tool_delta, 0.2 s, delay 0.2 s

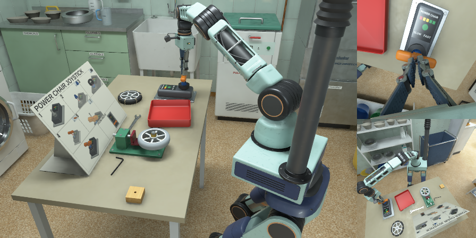R 18 567 1393, -2 100 0, -40 0 92, 8. Base. Camera 712, -1 52 85, 100 2 0

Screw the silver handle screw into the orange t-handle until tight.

R501500501500500598492 B500500500
